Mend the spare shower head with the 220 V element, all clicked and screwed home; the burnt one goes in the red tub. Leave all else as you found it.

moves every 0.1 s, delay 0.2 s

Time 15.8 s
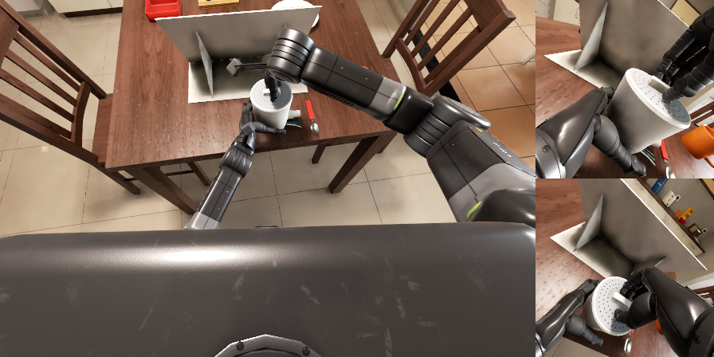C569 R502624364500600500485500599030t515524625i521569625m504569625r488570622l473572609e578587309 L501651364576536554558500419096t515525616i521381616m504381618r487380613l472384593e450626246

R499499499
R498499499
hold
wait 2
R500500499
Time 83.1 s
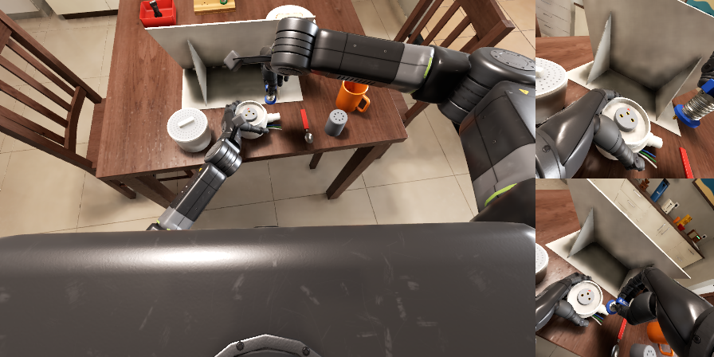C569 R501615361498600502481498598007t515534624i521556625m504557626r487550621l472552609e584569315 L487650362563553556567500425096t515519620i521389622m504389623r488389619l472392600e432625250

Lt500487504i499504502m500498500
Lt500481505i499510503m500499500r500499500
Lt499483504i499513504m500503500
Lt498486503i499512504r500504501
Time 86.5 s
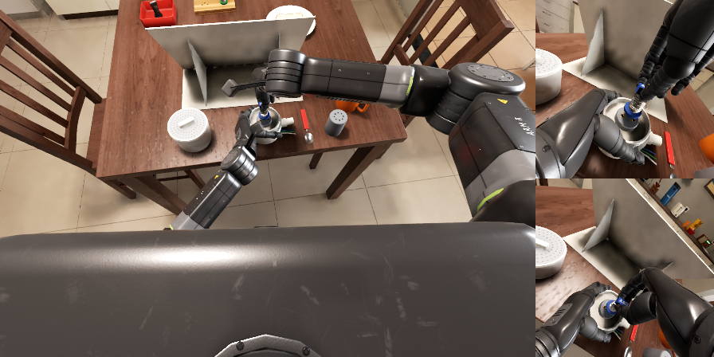C569 R497627357498600501474499597007t515534624i521556625m504557626r487550621l472552609e581574315 L498650357564553556566499425096t516513622i522390622m505393625r488396622l472399604e437626248

hold
R500501499
R500503499500499501500t501514495m501491495
R500503499
R500502500
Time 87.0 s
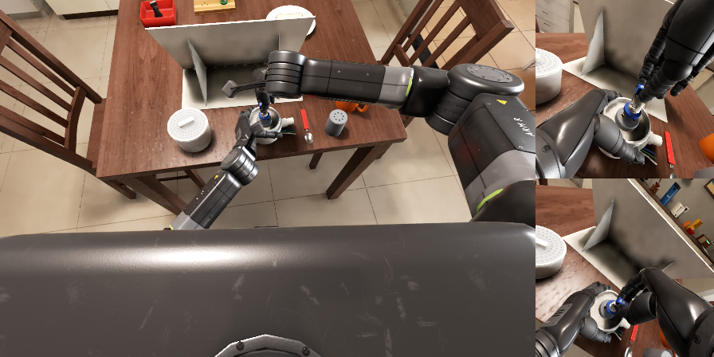C569 R496627357498600501474499597007t515534624i521556625m504557626r487550622l472552609e581575314 L498650357564553556566499425096t516513622i523391623m505393625r489396622l472399604e437626248

R500503500
R500505500t501510498i500493498m501493497
R500505500
R500505500t501511497
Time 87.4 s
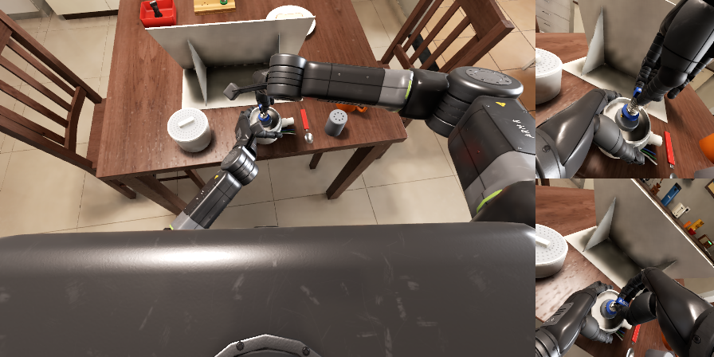C569 R496629357497600501473498596008t515533624i521555625m504556625r487550621l472552609e582576314 L498650357564553556566499425096t516513622i523391623m505393625r489396622l472399604e437626248

Rt501514496i499493497m500493496
R501505500t501516495i499493497
Rt501517495i499492497
hold
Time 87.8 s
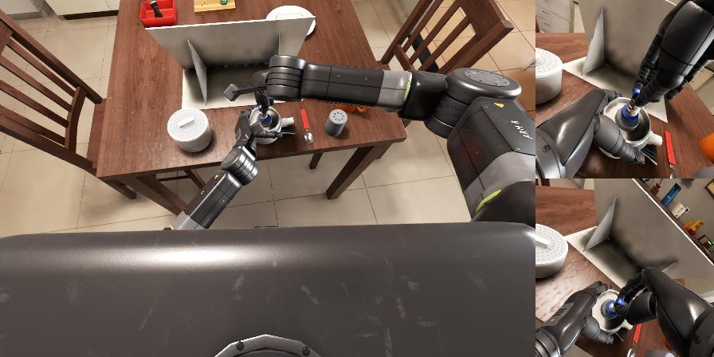C568 R496629357497600501473498596008t515532624i521554625m504556625r487550621l472552609e581576314 L498650357564553556566499425096t516513622i523391623m505393625r489396622l472399604e437626248

hold
R501501500
R501497500
R501493501
R500490501
R500493500
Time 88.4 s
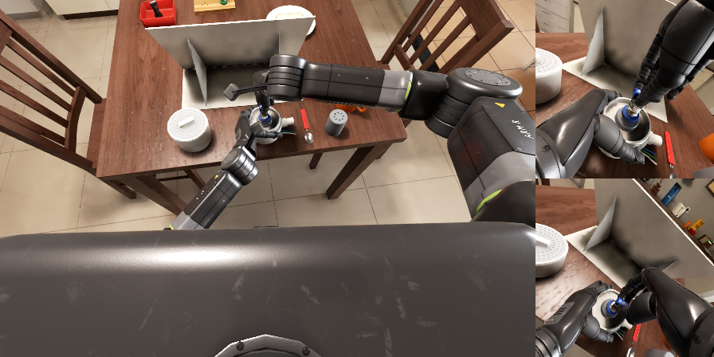C569 R496629356497600501473499596008t515533624i521555625m504556625r487550621l472552609e582576314 L498650357564553556566499425096t516513622i523391623m505393625r489396622l472399604e437626248

hold
hold
R500502501499501500500e500497501
R500505502497501501500
R500504501
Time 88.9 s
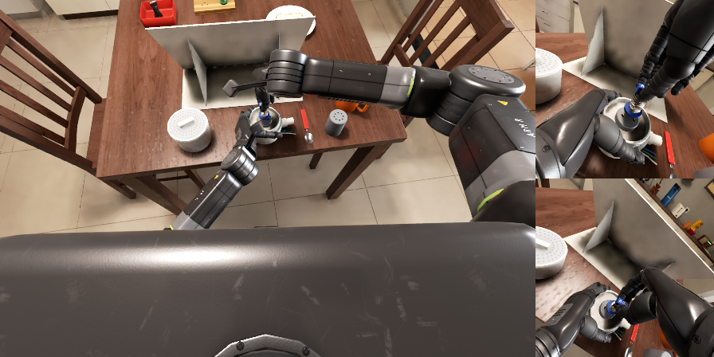C569 R496627357497600501473499596008t515533624i521555625m504557625r487550622l472552609e582575314 L498650357564553556566499425096t516513622i523391623m505393625r489396622l472399604e437626248

R500503500
R500503500
R500504500
R500505500
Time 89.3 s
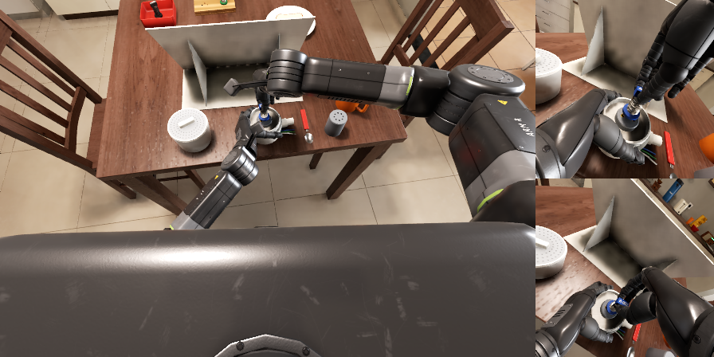C568 R496629357496600498474501597008t515533624i521555625m504557625r487550622l472552609e582575314 L498650357564553556566499425096t516513622i523391623m505393625r489396622l472399604e437626248

R500505500
Lt494490501m501505501
hold
R500499500
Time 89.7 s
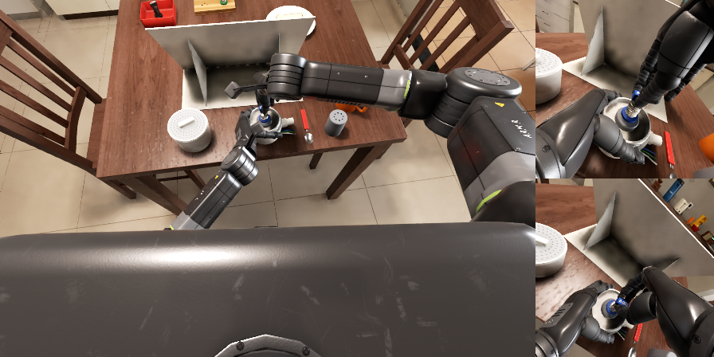C568 R496631357497600498474501597008t515533624i521555625m504557625r487550621l472552609e581576314 L498650357564553556566499425096t516513622i523391623m505393625r489396622l472399604e437626248

L500503499
R500500500
R500502500
R500505500
R500507499
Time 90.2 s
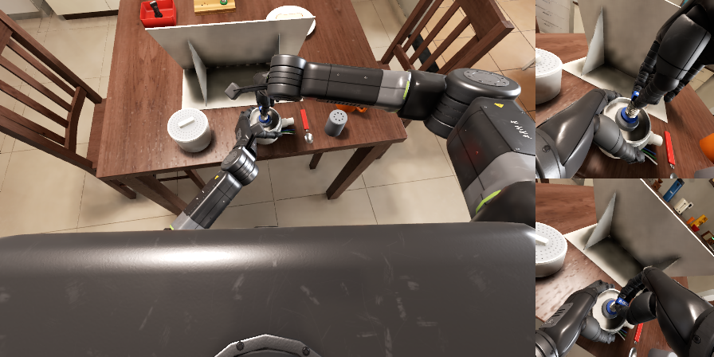C568 R496631357496600498474501597008t515533624i521555625m504557625r487550621l472552609e581576314 L498650357564553556566499425096t518511623i523391623m505393625r489396622l472399604e437626248

R500510499
R501512499
R501514499t502518494m501494498
R500514499
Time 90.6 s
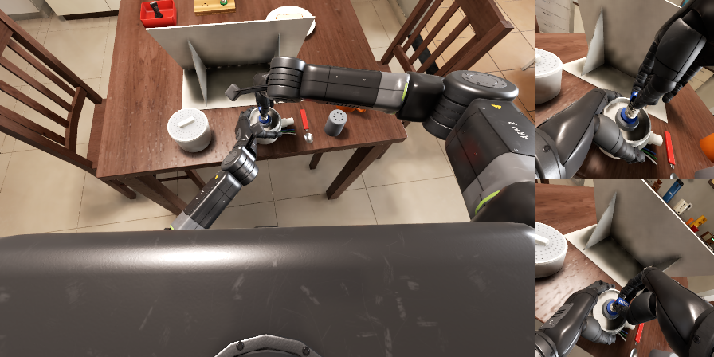C568 R496632358496600499474500597008t515533624i521555625m504556625r487550622l472552609e581577314 L498650357564553556566499425096t518511623i523391623m505393625r489396622l472399604e437626248

hold
R500511500
R500508500
R500505500
R500502499
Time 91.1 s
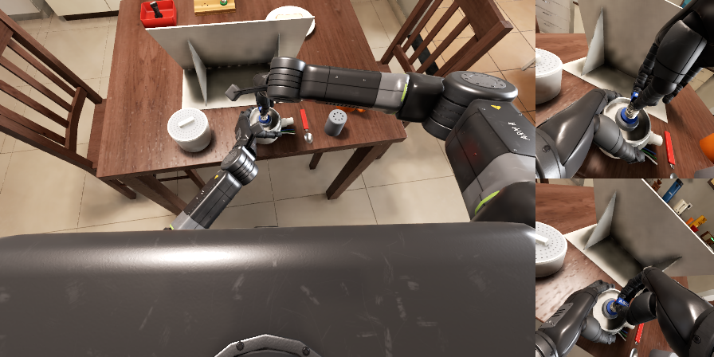C568 R496632358496600499474500597008t515533624i521555625m504556625r487550621l472552609e581577314 L497650357564553556566499425096t518511623i523391623m505393625r489396621l472399604e437626249

R500501499
hold
hold
R500500500
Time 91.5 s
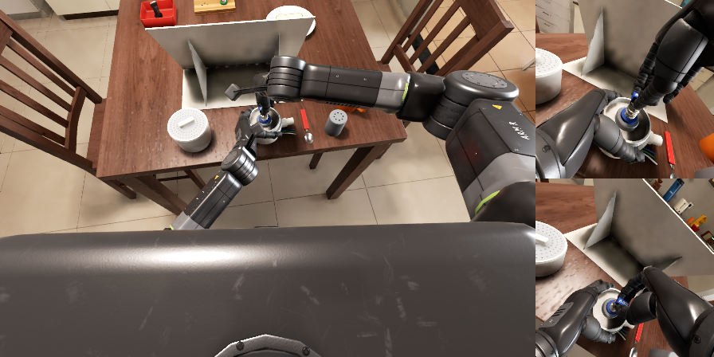C568 R496632357497600498474501597008t515533624i521555625m504557626r487550621l472552609e581577314 L498650357564553556566499425096t518511623i523391623m505393625r489396622l472399604e437626248

R500499500
R500497500
R499496500t501512497i500493498m500495498
Rt501512496i500492497m500494497
Rt501514495
Rt501516494i499491496m500493497
Rt502517494i499491496
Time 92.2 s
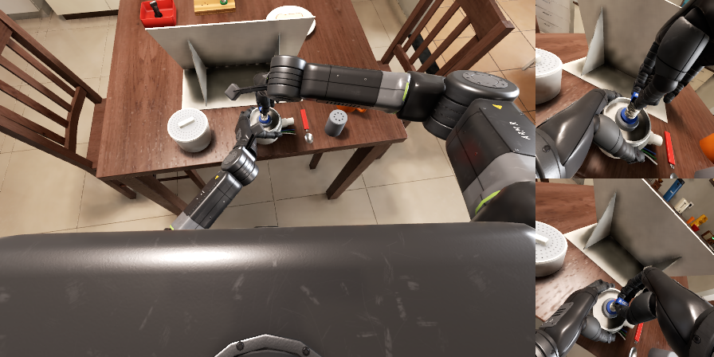C569 R496631357497600498474501597008t515533624i522555626m504557626r487550621l472552609e581577313 L498650357564553556566499425096t518511623i523391623m505393625r489396622l472399604e437626248

Rt501513496i499493497m500495498
R500497500t500504499i500498499m500499499
R500498500t500499500i500501500m500501500r500501500l500501500
Rt500499500i500501500m500502500r500502500l500502500
R500497500t500499500i500502500m500503500r500503500l500503500
R500486499500500500500t500498500i500503500m500503500r500503500l500503500
R503473499502499500500t500495500i500507500m500507500r500507500l500506500e506485504
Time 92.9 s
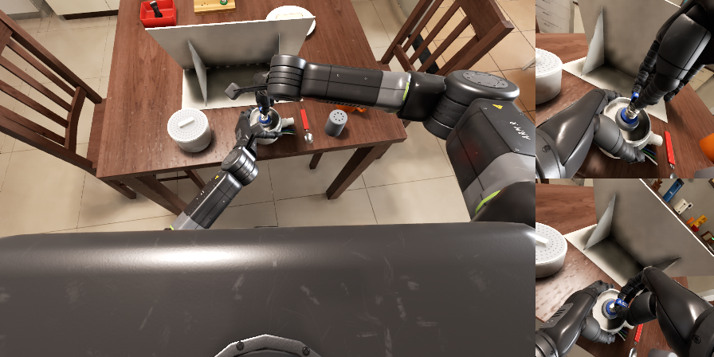C568 R496631357496600498474501597011t515531625i521557625m503558626r488552621l472554609e581577313 L498650357564553556566499425096t518511623i523391623m505393625r489396622l472399604e437626248

R515469499506496501500t500490500i500513500m501511500r500517500l500515500e522483498 Lt492492501i499513504r500506501
R530475499511493502500t500487500i500516500m501515500r500521500l500516501e539486488
R543485499513491501500t500484500i500518500m500517500r500522500l499519501
R551494499513491500500t500483500i500518500m500517500r500515501l500521500
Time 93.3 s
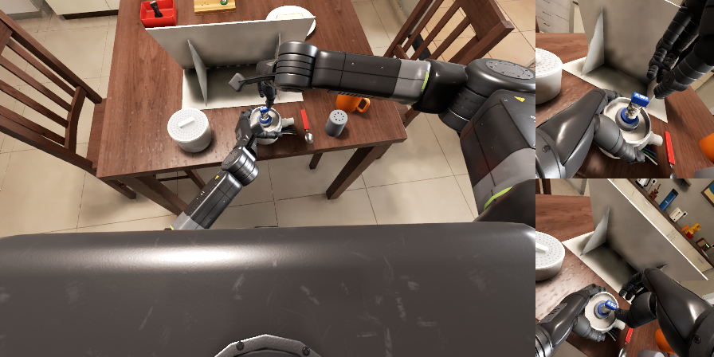C569 R501621357495600505470494595028t515524625i521566625m504567626r487564622l472564609e586572314 L498650357564553556566499425096t518511623i523391623m506393625r489396622l472399604e438626248

R554500500511492500500t500485500i500516500m500516500r500516500l500517499
R554501500508492499500t501491500r500511500l502510498
R554500501503491497500l501505498e541479465
R553501502497491496500e533473471
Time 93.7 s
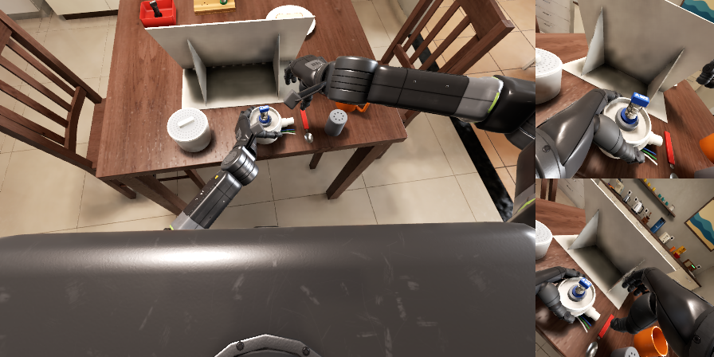C569 R521618358493597522459477588068t514505625i522588626m504588626r487586622l471589610e607569302 L498650357564553556566499425096t517512623i523391623m506393625r488396621l472399604e437626248

R552504504495491495500e525473476
R548511504493491494500
R535525504491490495500
R521539503488490497500
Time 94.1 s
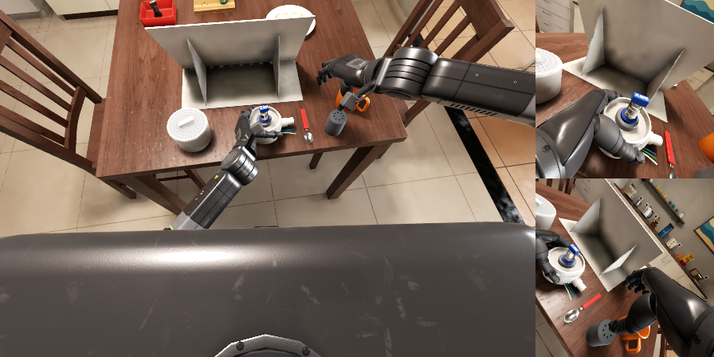C568 R544620359497598518446483582073t515503625i522590625m504591626r487590622l473588609e621559289 L498650357564553556566499425096t517512623i523391623m506393625r488396621l472399604e437626248

R510542502489491498500
R502534502492494499500
R499520501495497499500
R499507500
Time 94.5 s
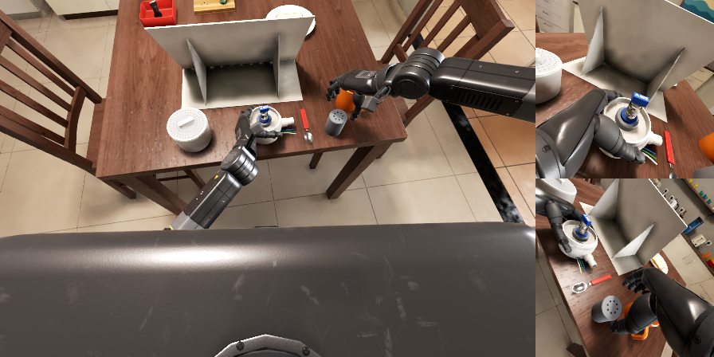C569 R553635359499600503435497576073t515503625i522590625m504591626r487590622l473588609e621557289 L498650357564553556566499425096t517512623i523391623m506393625r488396621l472399604e437626248

hold
hold
hold
hold
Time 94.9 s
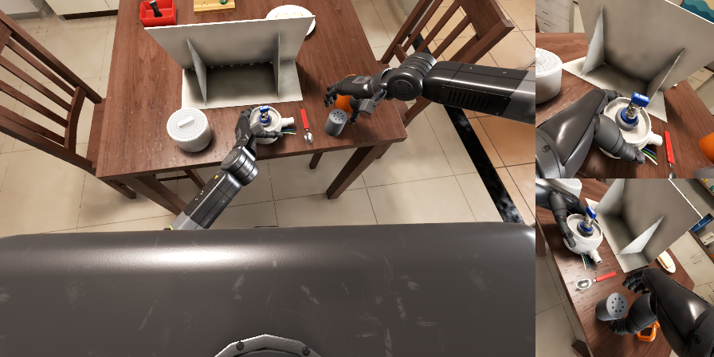C569 R553638359500600500434500575073t515503625i522590625m504591626r487590622l473588609e619558292 L498650357564553556566499425096t517512623i523391623m506393625r488396621l472399604e437626248

hold
R498500501
hold
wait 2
R500507500
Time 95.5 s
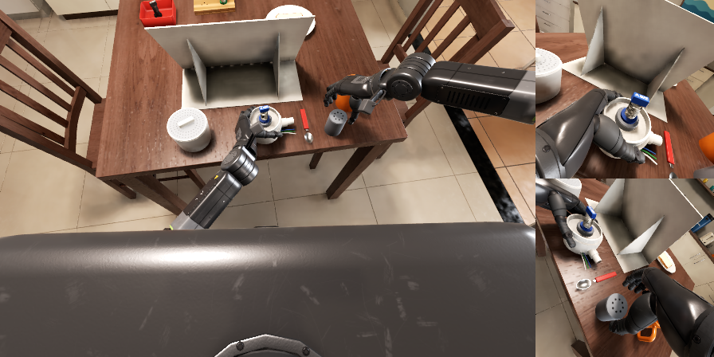C569 R552638359500600500434500575073t515503625i522590625m504591626r487590622l473588609e619558292 L498650357564553556566499425096t517512623i523391623m506393625r488396621l472399604e437626248

R501515500
R501519500
R500517500
R500516500
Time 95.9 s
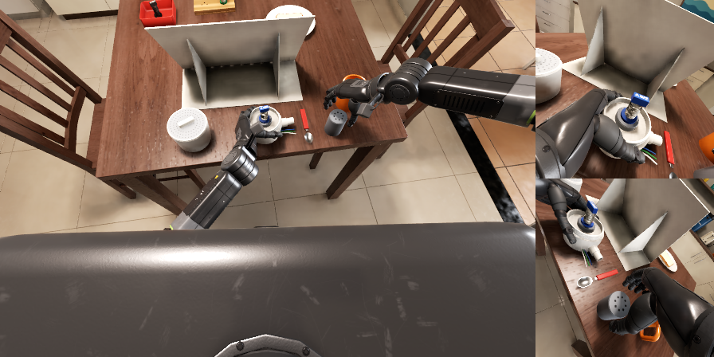C569 R553643359500600500434500575073t515503625i522590625m504591626r487590622l473588609e619560292 L498650357564553556566499425096t517512623i523391623m506393625r488396621l472399604e437626248

R499515500
R499509500
R499502500
hold
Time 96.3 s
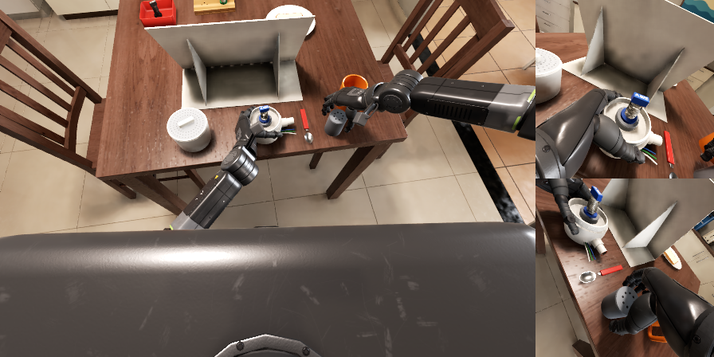C569 R553650359500600500434500575073t515503625i522590625m504591626r487590622l473588609e617563293 L498650357564553556566499425096t517512623i523391623m506393625r488396621l472399604e437626248

hold
Rt500504500i499495500m500495500r500495500l499497500
Rt500509500i499489500m500489500r500489500l499492500
Rt500510500i500488500m500488500r500488500l499492499
Rt499510500i500488500m500488500r500488500
Rt499510500i500495500m500494500r500495500l500500499
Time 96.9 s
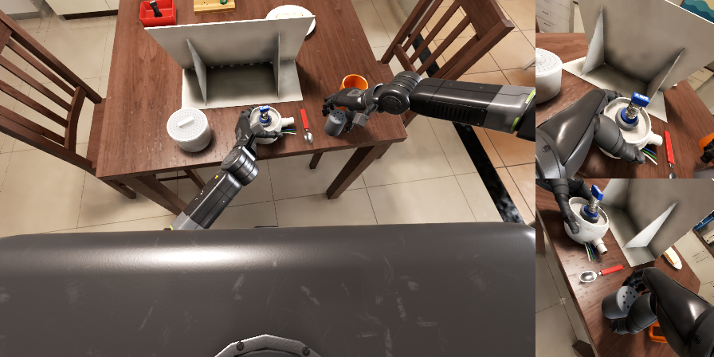C569 R553650359500600500434500575065t516506625i521586626m504586626r487586622l473584611e617564293 L498650357564553556566499425096t517512623i523391623m506393625r488396621l472399604e437626248

Rt500499500i500499500m500499500r500495500l500496500
Rt501517497i500492498m500496498
Rt503535491i499482496m500490497
Rt505548483i499475494m500486496
